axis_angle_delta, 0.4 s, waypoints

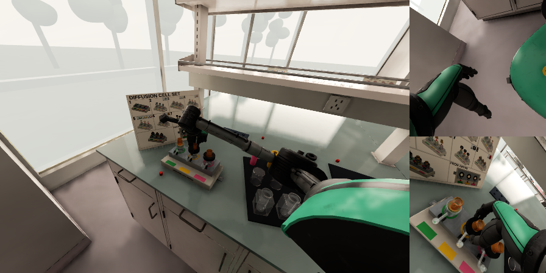R 555 -283 964, 1 1 -100, 70 -72 0, 45, tips 14 16 124, 24 75 125, 6 76 125, -10 41 57, -22 41 52. L 131 313 419, -13 16 -98, -99 7 14, 96, tips 15 12 123, 21 -106 124, 4 -106 125, -13 -107 122, -28 -104 102. Base. Head -32 28. Camera 121 -48 1343, 70 -47 -54, -53 -85 5

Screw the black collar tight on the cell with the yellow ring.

right position: 0.1 -0.1 0.1; rotation: -0.05 0.03 -1.00 8.5; gripper: 3.0; thumb: 0.3 2.5 -0.5; index: -0.1 -0.9 -0.2; middle: 0.0 -1.1 -0.3; ring: 0.0 0.1 -0.1; little: 0.0 0.1 -0.1
left position: 0.0 0.0 0.0
base: 0.0 0.0 0.0
head: 0.2 0.0
